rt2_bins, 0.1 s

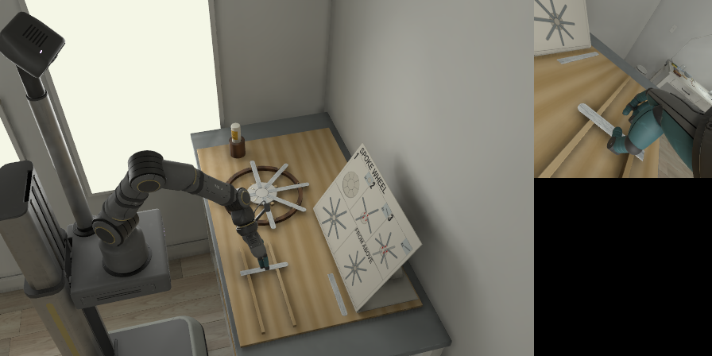R 463 -117 57, 21 1 -98, 3 -100 0, 15, tips 14 20 90, 14 59 92, 5 37 62. Base. Camera 262 -1071 1330, 16 71 -69, 97 -23 -2

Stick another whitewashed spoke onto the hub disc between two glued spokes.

0 128 128 126 128 128 128 206 128 128 128 128 128 128 128 128 128 128 128 128
